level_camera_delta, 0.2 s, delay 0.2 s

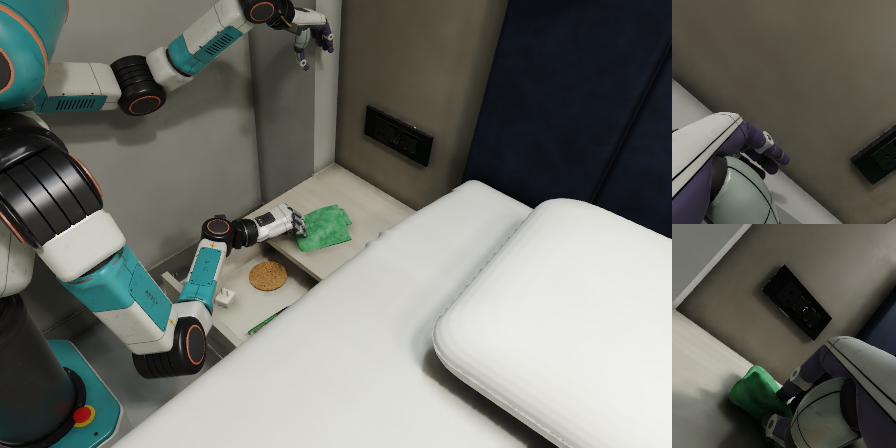R -62 887 922, 57 75 34, 64 -67 38, 3, tips 18 40 122, 21 62 123, 4 55 124, -13 50 120, -28 53 107. L -23 523 1110, 18 97 19, -66 26 -70, 60, tips 15 -10 122, 21 -85 123, 4 -85 123, -12 -86 120, -27 -87 105. Camera 1035, 3 69 73, 100 -4 0

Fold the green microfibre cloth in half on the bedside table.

R498502499501500499497t498508496i500496499m500496498r500503501l500502501 L500500500500500500501t500501500i500500500m500500500r500500500l500500500
